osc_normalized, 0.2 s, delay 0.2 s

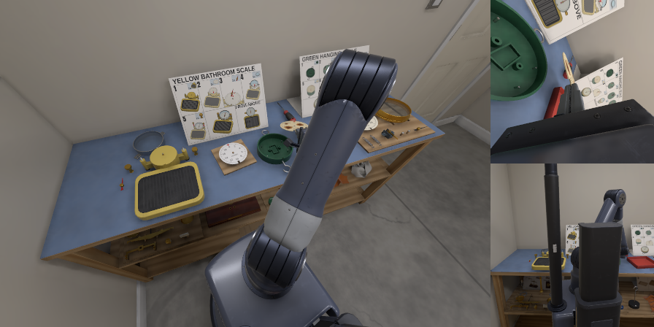R 410 -389 117, 84 -44 -31, 27 -14 95, 1. Base. Camera 5 114 675, 53 -31 -79, -51 -86 0

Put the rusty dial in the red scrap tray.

[-0.113, -0.244, -0.018, 0.031, 0.049, -0.123, 1.00, 0.000, 0.000, 0.000]
